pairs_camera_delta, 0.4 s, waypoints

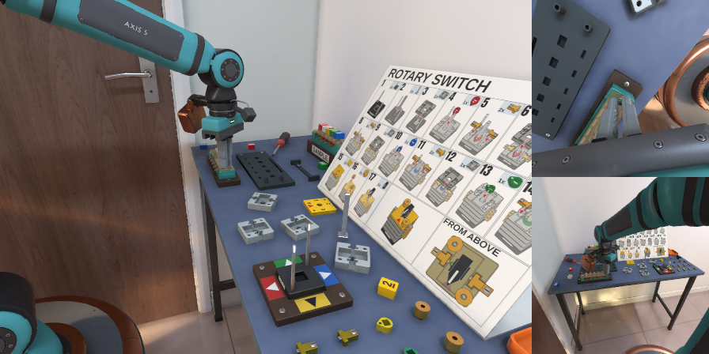R -101 -37 790, 0 91 40, -45 36 -81, 8. Camera 1119, 0 -91 -40

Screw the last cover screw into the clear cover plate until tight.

position x=+0 y=+1 z=-1 rotation rx=+0.1 ry=+53.2 rz=+23.6 grip=-7
